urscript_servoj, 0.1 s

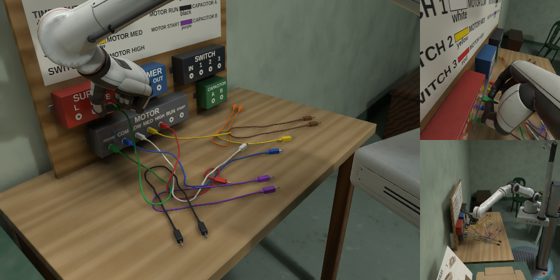R joints -56 58 57 162 -92 0, 629 503 156, 43 13 -89, 31 -95 1, 0, tips 25 52 154, 26 79 156, 9 63 90, -14 58 81, -31 58 73. Torso joints 576. Base. Camera -189 637 497, 79 -37 -48, -44 -90 -4
servoj([-0.9749, 1.0153, 0.9945, 2.8202, -1.6066, -0.0033])
rq_move(255)
set_thumb([0.025, 0.052, 0.154])
set_index([0.026, 0.079, 0.156])
set_middle([0.009, 0.063, 0.090])
set_ring([-0.014, 0.058, 0.081])
set_little([-0.031, 0.058, 0.073])
set_torso([0.576])
set_base([0.000, 0.000, 0.0000])

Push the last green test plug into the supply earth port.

servoj([-0.9739, 1.0256, 0.9743, 2.8244, -1.6143, -0.0083])
set_thumb([0.027, 0.071, 0.144])
set_index([0.030, 0.061, 0.145])
set_middle([0.009, 0.064, 0.089])
set_ring([-0.014, 0.060, 0.080])
set_little([-0.031, 0.059, 0.072])
